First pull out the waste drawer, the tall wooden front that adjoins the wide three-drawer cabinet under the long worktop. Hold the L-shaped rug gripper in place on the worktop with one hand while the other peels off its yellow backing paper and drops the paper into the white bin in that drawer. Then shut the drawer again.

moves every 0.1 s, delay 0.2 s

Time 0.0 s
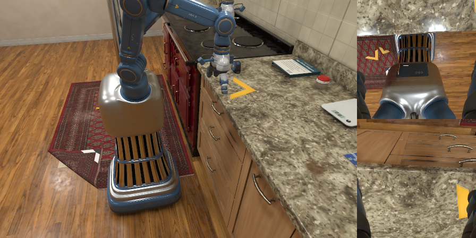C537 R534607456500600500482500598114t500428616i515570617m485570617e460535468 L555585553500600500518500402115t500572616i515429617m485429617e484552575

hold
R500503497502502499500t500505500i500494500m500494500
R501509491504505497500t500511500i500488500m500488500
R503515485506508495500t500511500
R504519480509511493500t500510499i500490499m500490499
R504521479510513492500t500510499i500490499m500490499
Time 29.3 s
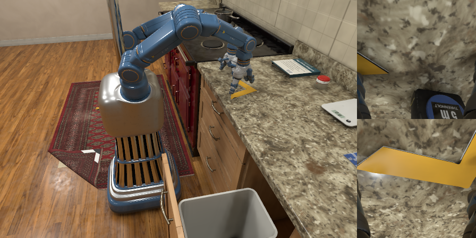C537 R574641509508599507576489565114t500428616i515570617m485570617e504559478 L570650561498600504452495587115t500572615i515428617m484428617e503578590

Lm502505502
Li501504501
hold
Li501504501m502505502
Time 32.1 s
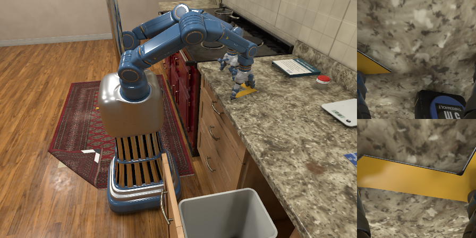C537 R577650510506600504576493565114t500427615i515570617m485570617e509565481 L570650560499600504452496587115t500572615i515430617m485430618e503578590

R508506511505501496500 Lm502504502
R506507509 Li502505502
Li502504502m502503502
Lm502502501
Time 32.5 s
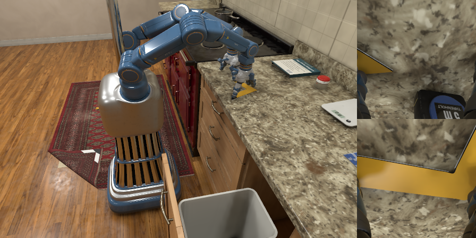C537 R580649513508600506575490565114t500429616i515570617m485570617e510565482 L570650561499600504452496587115t500572615i515431618m485432618e503578590

Li502503502
Rt500510504 Lm502501500
Li502503501
Rt500508503
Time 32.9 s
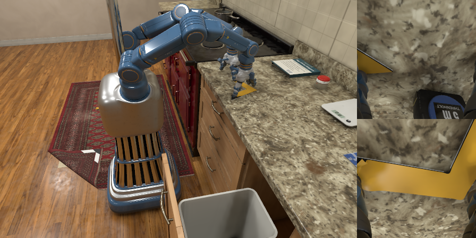C537 R580649513508599506575490565114t500431617i515570617m485570617e510565482 L570650561499600504452496587115t500572615i515431619m485431618e503578590

Li502502500m502501500
Rt500507503
R503508503 Lm502500500
R506508505t500507503 Li502502501
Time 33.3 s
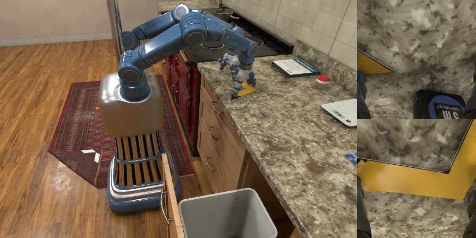C537 R580649514508599506575490565114t500430617i515570617m485570617e510565482 L570650561499600504452496587115t500572615i515431618m485431618e503578590

R508508508t500507503 Li502502501
R510508509 Lm501500501
R510508509 Li502502501
R510508508
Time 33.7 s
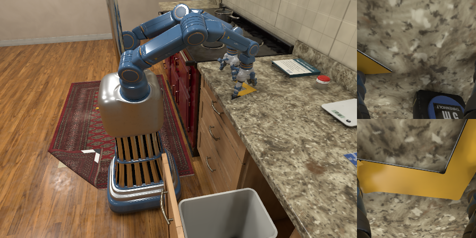C537 R582649515508599506576489565114t500428616i515570617m485570617e512567484 L570650561499600505452496587115t500572615i515430617m485430617e503578590

R508508507503500497500
R506507505 Lm501499499
Rt500512506
hold
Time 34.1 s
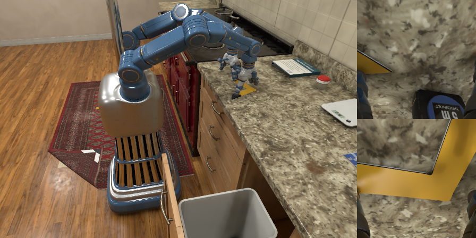C537 R584649518509599507575489565114t500426614i515570617m485570617e513569486 L570650561499600505451496587115t500572615i515430617m485431618e503578590

Rt500513506 Lm501499499
R503508502
hold
Lm500499500
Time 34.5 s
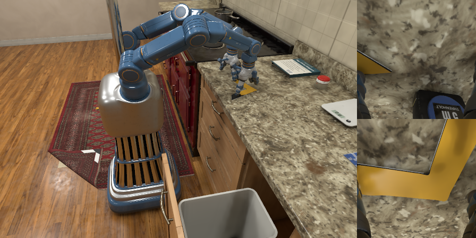C537 R584649518509599507576489565114t500429616i515570617m485570617e513569486 L570650561499600505452495587115t500572615i515429617m485430617e503578590

R503507501t500506502i500496500m500496500
R503501501t500509500i500491500m500491500
R503494501t500511500i500488500m500488500
R500491499t500511500i500489500m500489500
R497492497t500510500i500489500m500489500 Li502503502
R496496495501500500500t500510500i500489500m500489500
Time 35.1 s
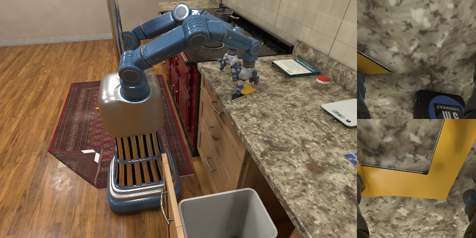C537 R585647518510599508575487565102t500436617i515561618m485561618e512567485 L570650561499600504452496587115t500572615i515428617m486429617e503578590

R496499495t500510499i500489499m500489499 Lm499501501
R496501496t500510499i500489497m500489497 Li502505502
R496500496500499500500t500510497i500488495m500488495 Li502506502
R496500495t500512494i500487492m500487492 Lm499503501
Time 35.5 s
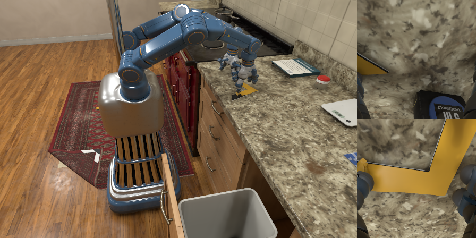C537 R583645516510599509575486564079t500447616i515549617m485549617e510565483 L570650561499600505452495588115t500572615i515427617m486427616e503578590

R496500495t500513492i500489494m500490494 Li502507502
R496501496499500501500t500510494i500495497m500495497 Lm499504501
R496501496t500504497i500497499m500497499 Li501506503m499504502
R496500496t500499500m500499499 Li501506503
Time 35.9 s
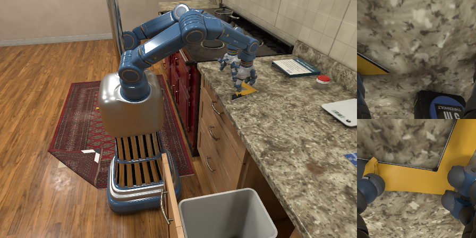C537 R580645514510599509575487565052t500461611i515536610m485536610e509563482 L570650560499600504452496588115t500572615i516428617m485428616e503578590

R496500495t500502500i500497499m500497499 Li501507503
R496501495t500502499i500499499m500499499 Li501507503m499505502
R496501496t500504499i500499500m500498500 Lm499505502
R496500496t500501499m501500500 Li501507503
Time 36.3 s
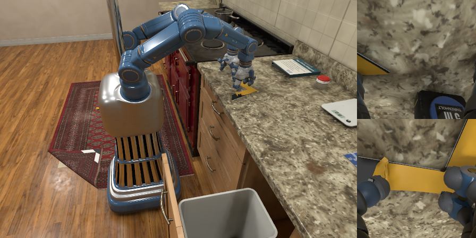C537 R578645513510599508575487565048t500463609i515534610m485534609e507562480 L570650560499600504452496588115t500572615i516429617m485428617e503578590

R496500496499499501500m500500501 Lm499505503
R496501496m500501500 Lm499506503
R496501496 Li501507503
R496500495
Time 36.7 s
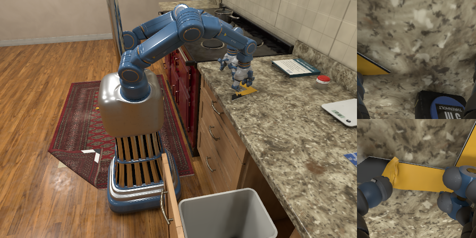C537 R576645511509599507574489566045t500465608i515533610m485533610e506561479 L570650560499600504452496588115t500572615i516429617m485428617e503578590

R496500496 Lm499506503
R496500496
R496501496
R496501495 L498509501504500504500
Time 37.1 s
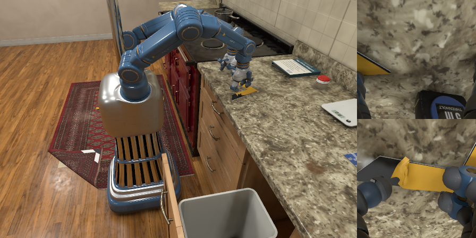C537 R574645509509599507574489566046t500465608i515533610m485534609e504559478 L570650560499600504452496588115t500572615i515429617m485429617e503578590

R496501496 Li500507503
R498500498500500501500 Lm499506502
hold
hold
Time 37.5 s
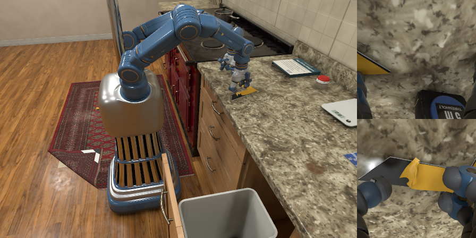C537 R572645507508599507574489566046t500465608i515533610m485534609e503558477 L570650560499600504452495588115t500572615i516430618m485429618e503578589

hold
Li500506502m500506502
hold
R502501500 Lm500507502
Li500505502
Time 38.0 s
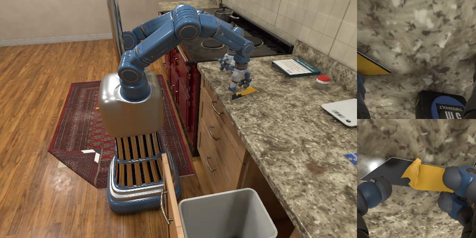C537 R572645507508599507574489566046t500465608i515533610m485534609e503558477 L570650560499600504452495588115t500572615i515430618m485429617e503579589

Lm500507503
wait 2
R502505500499500500500
R503513499499500501500 Lm500508504
R503516499499500501500
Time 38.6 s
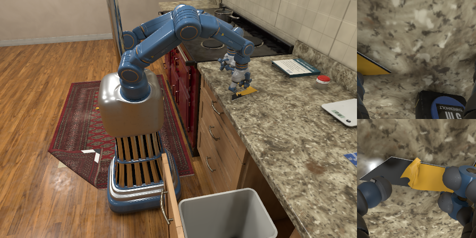C537 R572646507508599507574489566046t500465608i515533610m485534609e504559477 L570650560498600504452495588115t500572615i515430617m485429617e503579589

R502513499e506508498
R503506502
R506503504
R509502506
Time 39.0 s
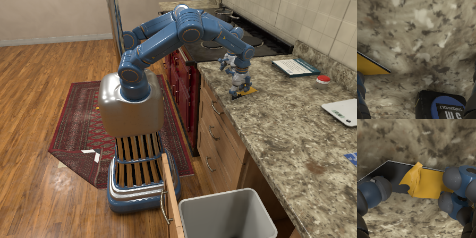C537 R573651507507600506574491566046t500465608i515533610m485534609e506562477 L570650560499600504452495588115t500572615i516430617m485429617e503578589

R510501507 Li500505502
R509501507 Lm500508503
R509501507
R510501506
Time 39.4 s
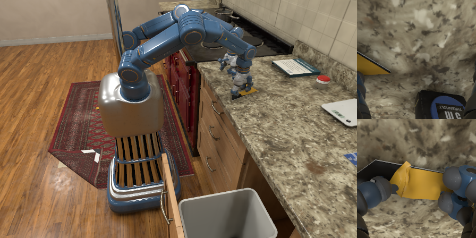C537 R577651509507600506574491566046t500465608i515533610m485534609e509565479 L570650560499600505452495588115t500572615i515430617m485429617e503578589

R509502506 Li500504502
R507501505t500501500
hold
R499500499 Li500504502
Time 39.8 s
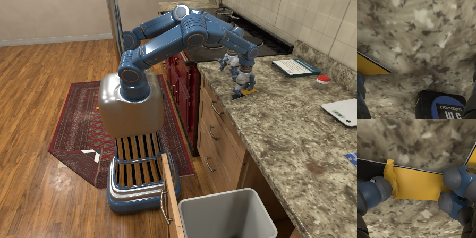C537 R580651512507600506575491566046t500464608i515533610m485534609e511567482 L570650560499600505452495588115t500572615i515430618m485429617e503578589

R494498496 Lm501508503
R491495493
R490491492
R492492494
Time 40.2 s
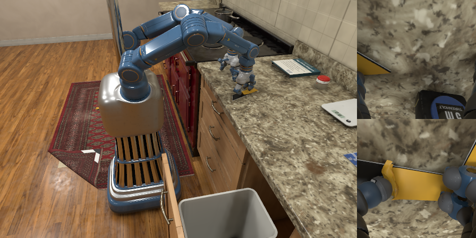C537 R579650511507600506574491566045t500465608i515533610m485534609e509565480 L570650560499600504452495588115t500572615i515430618m485429617e503578589

R497497497t500499500
Lm501509504
Li499503501
hold
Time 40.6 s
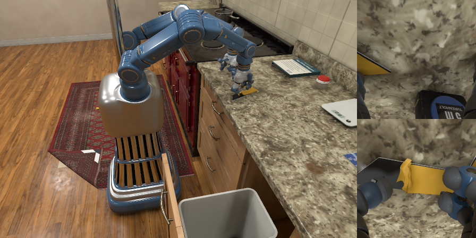C537 R576648509507600506574491566045t500465608i515533610m485534609e507562479 L570650560499600504452495588115t500572615i515430618m485429617e503579589

hold
R499504495497503504500
R498509492494506507500
R500510494495504505500
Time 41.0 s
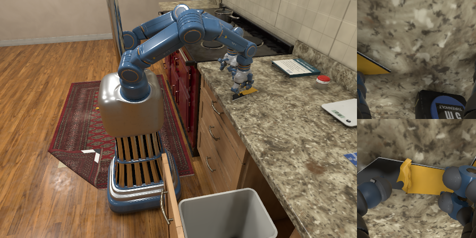C537 R575648508505600504576494565046t500465608i515533610m485534609e508563479 L570650560499600504452496588115t500572615i515430618m484429618e503578589

R501508498498501502500
hold
Li499503501
hold
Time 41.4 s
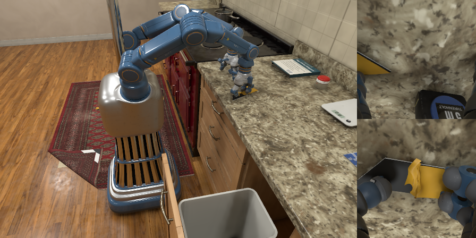C537 R575652506500600500578500562046t500465608i515533610m485534609e510565481 L570650560499600504452496588115t500572615i515430618m484429618e503578589

hold
Rt500505500i500494499m500495500 Lm502509503
hold
Rm500495500
Rt500505500i500495500m500495500
Rt500505500i500495500m500495500 Li499502501
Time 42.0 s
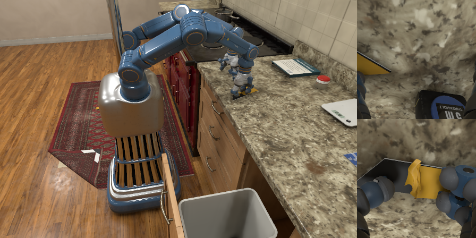C537 R575652506500600500578500562038t500469608i515529609m485530609e510565481 L571650560499600505452495588115t500572615i515430617m485429617e503578589

Rt500505500i500495500m500495500
Rt500505500i500495500m500495500
Rt500505500i500495500m500495500 Lm502509503
Rt500505500i500495500m500495500
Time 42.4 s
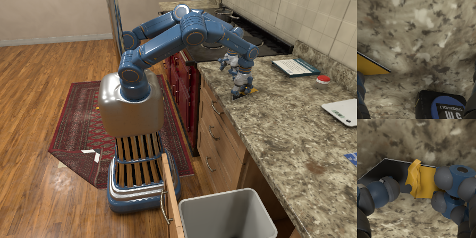C537 R575652506500600500578500562028t500474608i515524609m485525609e510565481 L570650560499600505452495588115t500572615i515429617m485429617e503578589

Rt500505500i500495500m500495500
Rt500505500i500495500m500495500 Lm502509504
Rt500505500i500495500m500495500
Rt500505500i500495500m500495500
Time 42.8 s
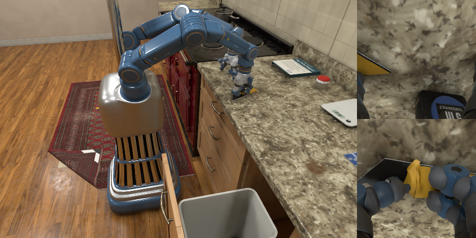C537 R575652506500600500578500562018t500479608i515519610m485520610e510565481 L570650560499600505452495588115t500572615i515429617m485429617e503579589

Rt500505500i500495500m500494500
Rt500505500i500494502m500494500
Rt500505500i500493502m500493502 Lm502510504
Rt500505500i500493501m500493502
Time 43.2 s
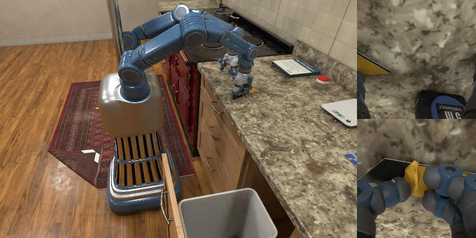C537 R575651506500600500578500562007t500484608i515514610m485515610e510565481 L570650560499600505452495588115t500572615i515429617m485429617e503578589

Rt500505500i500494499m500493500
Rt500505500i500495499m500494499
Rt500505500i500496499m500495498 Li499503502
Rt500506500i500496499
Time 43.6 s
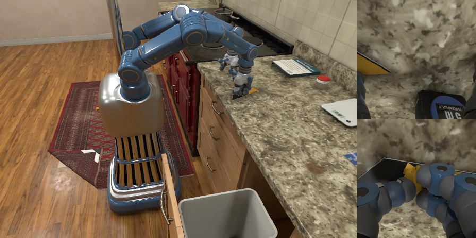C537 R575651506500600500578500562000t500489608i515508611m485510612e510565481 L570650560499600505452495588115t500572615i515429617m485429617e503578589

Ri500496498m500500499
Rt500507494i500494495m500494495
Rt500512488i500488490m500487490 Li499502501
Rt500515483i500485486m499483486
hold
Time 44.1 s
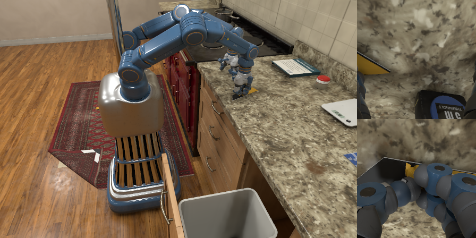C537 R575651506500600500578500562000t500493608i515506611m485510612e510565481 L570650560499600504452495588115t500572615i515430618m485429617e503578589

Rt500513486 Li498502500m502511504
hold
R500501499
hold
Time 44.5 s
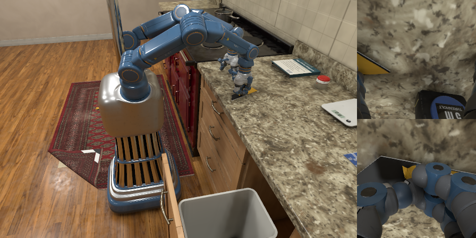C537 R575651507500600500578500562000t500495607i516505610m486508612e510565481 L570650560499600504452496588115t500572615i516430618m485429617e503579589

Lm501511504
hold
hold
Li498501501
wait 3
Lm501512504
hold
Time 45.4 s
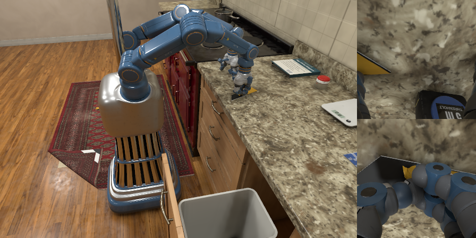C537 R575651507500600500578500562000t500495607i516505610m486508612e510565481 L570650560499600504452495588115t500572615i515430617m485429617e503578589

hold
hold
hold
Li498501500m500512505
hold
Lm500513505
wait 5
R501500499
R502497500500500499500
R503494502500500498500
R504492504500501497500
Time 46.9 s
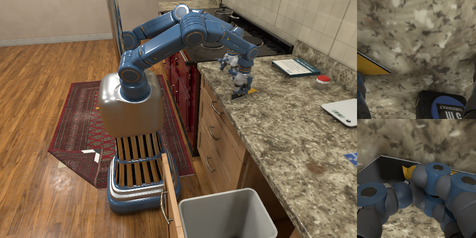C537 R575651507501600500578499563000t500495607i516505610m486508611e509565481 L570650560499600504452496588115t500572615i515430617m485429617e503578589

R506490507501501496500 Li499501501
R508487511501500496500 Li500501501
R507488511500499496500t500513486m502489490
R504494506500500498500t500510491i498489490
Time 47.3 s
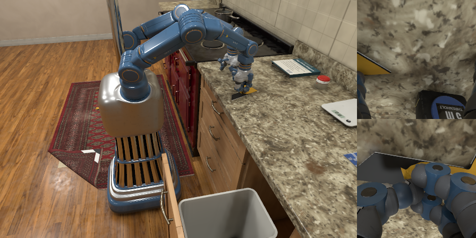C537 R577646509506600501578495562000t500499603i517502608m482501606e508563482 L570650560499600505452495588115t500572615i515430617m485429617e503578589

Rt500506496i497493494m503494496
R501501500i497493494
Rt500490508i497508506m503507506
Rt500489507
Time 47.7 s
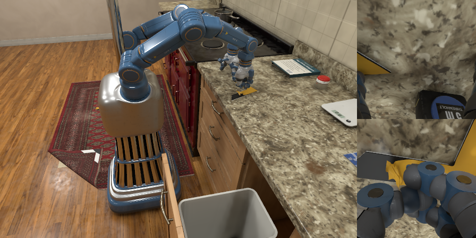C537 R578645511508600501578493562000t500503600i518498605m482499605e508562483 L570650560499600504452496588115t500572615i515430618m485429617e503578589

Rm503507505 Li500499500
Li500499500
Li500500499
Li500500499
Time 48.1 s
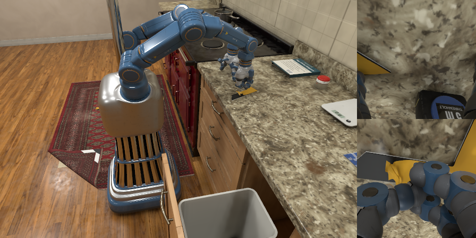C537 R578645511508600501578493562000t500495605i517505610m483504610e508562483 L570650560499600504452496588115t500572615i515430618m485429617e503578589

Rt500500501i499499499m502499499
Ri499499499m501499499
Rt500500501i499499500m501500500
Rt500499501i499500500
